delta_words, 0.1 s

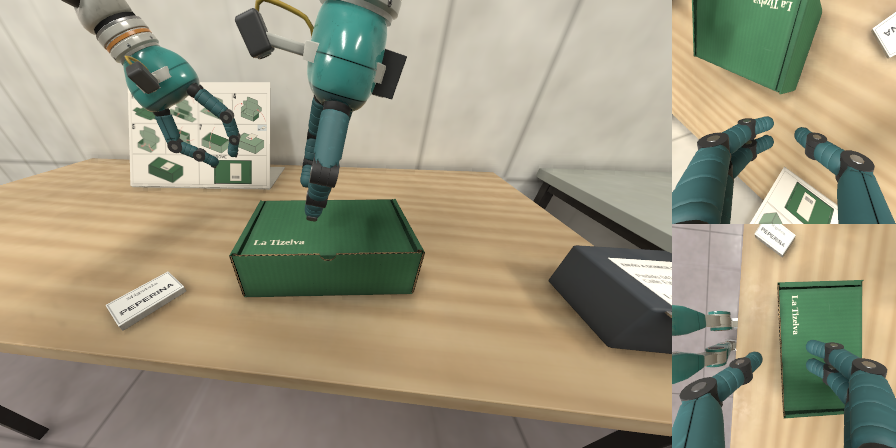R -22 102 226, -25 97 4, -3 -5 100, 48, tips 0 -33 145, 12 32 146, -12 32 147. L -198 106 389, 42 90 11, -86 43 -26, 22, tips 0 20 145, 12 -19 147, -12 -19 146. Base. Head 0 33. Camera 274, 0 55 84, 100 0 0

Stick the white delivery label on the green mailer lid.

R right 0 open 1t500500500i500500500m500500500 L right 0 open 1t500500500i500500500m500500500 B499510484
